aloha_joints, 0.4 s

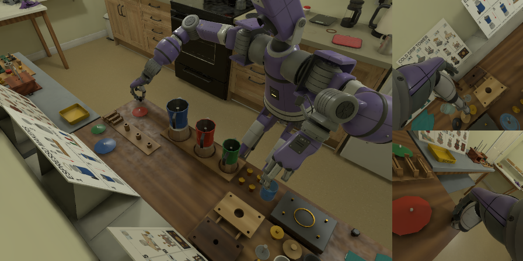R joints 122 80 -125 87 49 -45 81, 475 -568 28, -1 0 -100, 67 -74 -1, 17, tips 15 29 124, 24 59 126, 6 62 125, -10 40 66. L joints 133 84 -83 120 81 -79 36, 460 340 302, 0 0 -100, -100 0 0, 93, tips 15 7 125, 24 -101 125, 6 -101 125, -10 -40 66. Torso joints 417. Base. Camera 865 512 832, -42 -58 -70, -81 59 0
[2.327, 1.469, -1.454, 2.092, 1.420, -1.375, 0.634, 0.97, 0.015, 0.007, 0.125, 0.024, -0.101, 0.125, 0.006, -0.101, 0.125, -0.010, -0.040, 0.066, 2.130, 1.404, -2.187, 1.519, 0.863, -0.780, 1.418, 0.17, 0.015, 0.029, 0.124, 0.024, 0.059, 0.126, 0.006, 0.062, 0.125, -0.010, 0.040, 0.066, 0.417, 0.000, 0.000, 0.000]

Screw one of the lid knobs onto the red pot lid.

[2.327, 1.470, -1.454, 2.093, 1.420, -1.375, 0.634, 0.97, 0.015, 0.007, 0.125, 0.024, -0.100, 0.126, 0.006, -0.101, 0.125, -0.010, -0.040, 0.066, 2.163, 1.435, -2.160, 1.554, 0.878, -0.819, 1.364, 0.01, 0.016, 0.045, 0.120, 0.023, 0.053, 0.123, 0.006, 0.056, 0.123, -0.010, 0.040, 0.061, 0.417, 0.000, 0.000, 0.000]
